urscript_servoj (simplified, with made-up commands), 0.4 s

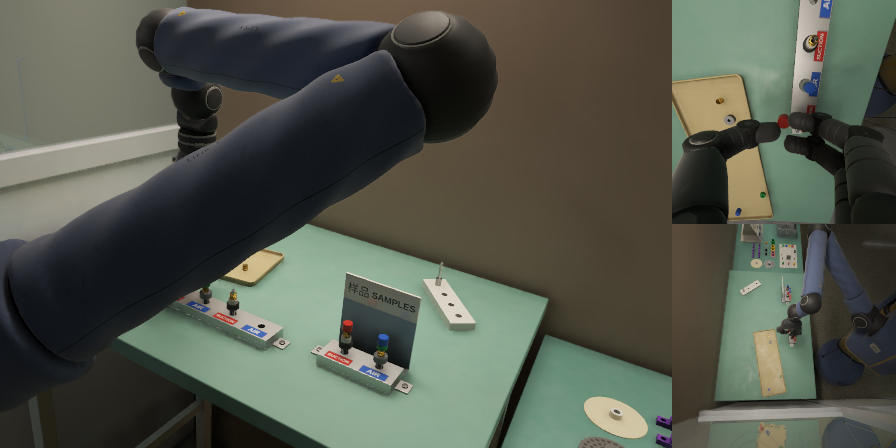R joints 6 120 13 128 -84 34 -2, 473 -522 96, 2 0 -100, -69 73 -1, 6, tips 0 -16 159, 15 14 161, -15 11 159. Torso joints 433. Base. Camera -394 -479 501, 88 -30 -37, -28 -95 9
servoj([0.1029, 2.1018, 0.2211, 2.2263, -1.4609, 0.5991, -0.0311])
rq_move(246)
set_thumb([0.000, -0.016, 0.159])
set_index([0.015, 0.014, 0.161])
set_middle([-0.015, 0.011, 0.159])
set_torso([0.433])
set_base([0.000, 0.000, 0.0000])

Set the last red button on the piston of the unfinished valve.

servoj([0.3535, 2.1797, -0.0591, 2.2991, -1.4027, 0.6337, -0.1119])
rq_move(255)
set_thumb([0.000, -0.013, 0.157])
set_index([0.015, 0.010, 0.159])
set_base([0.000, 0.000, -0.0003])
